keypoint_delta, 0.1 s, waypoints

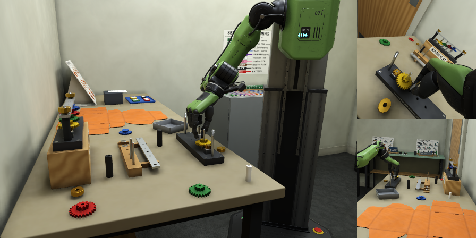R 70 254 807, -5 100 -4, -84 -6 -54, 0, tips 15 36 124, 16 59 125, 7 45 63, -10 43 56. Base. Camera 312, 0 24 97, 100 0 0

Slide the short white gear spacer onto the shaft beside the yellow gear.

R500512500496500498504501502t501509497i501492498m500500500r500500500 B500500500
